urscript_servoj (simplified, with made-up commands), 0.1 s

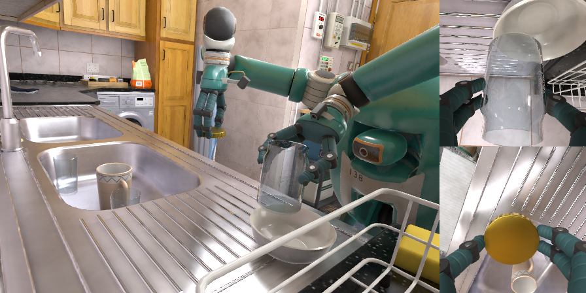R joints 99 79 -52 107 -78 105 -155, 474 -270 277, 0 0 -100, 87 49 0, 64, tips 0 -43 145, 12 38 146, -12 38 146. L joints 137 38 -99 123 -127 86 -149, 513 -16 265, 82 0 -57, 1 100 1, 66, tips 0 43 146, 12 -40 147, -12 -40 147. Torso joints 410. Camera 895 253 417, -63 -73 -26, -77 64 9
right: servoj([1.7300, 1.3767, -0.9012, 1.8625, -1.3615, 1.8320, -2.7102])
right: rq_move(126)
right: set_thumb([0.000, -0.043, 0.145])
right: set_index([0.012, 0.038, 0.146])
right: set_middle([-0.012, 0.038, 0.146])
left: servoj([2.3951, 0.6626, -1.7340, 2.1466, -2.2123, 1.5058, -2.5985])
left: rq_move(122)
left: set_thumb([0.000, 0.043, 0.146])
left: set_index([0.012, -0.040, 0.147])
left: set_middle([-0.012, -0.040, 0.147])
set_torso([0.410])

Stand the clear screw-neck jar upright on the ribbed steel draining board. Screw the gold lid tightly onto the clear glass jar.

right: rq_move(155)
right: set_thumb([0.000, -0.018, 0.141])
right: set_index([0.012, 0.019, 0.143])
right: set_middle([-0.012, 0.019, 0.143])
left: servoj([2.3883, 0.6370, -1.7223, 2.1277, -2.2641, 1.4037, -2.6822])
left: rq_move(152)
left: set_thumb([0.000, 0.018, 0.142])
left: set_index([0.012, -0.020, 0.144])
left: set_middle([-0.012, -0.020, 0.144])
